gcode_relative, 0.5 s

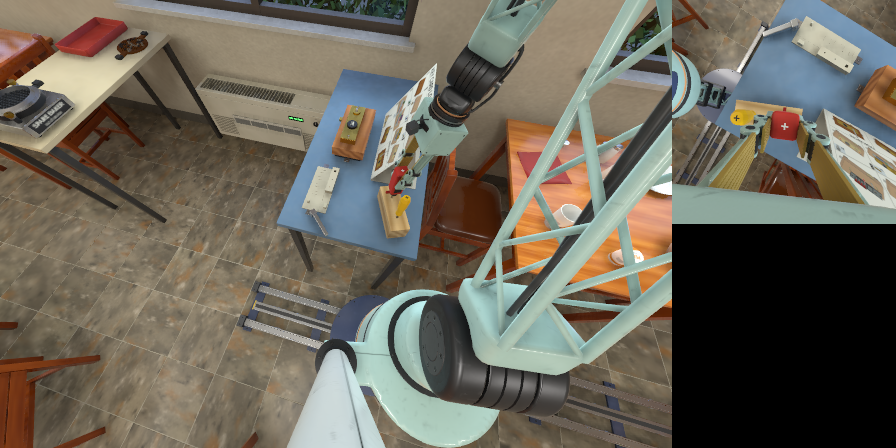R 510 29 191, -4 20 -98, 98 18 0, 41. Base. Camera 41 214 792, 43 3 -90, 6 -100 0

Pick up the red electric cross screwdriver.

G91 G1 X0.9 Y1.0 Z51.5 A0.0 B0.1 C-0.5 S31.4
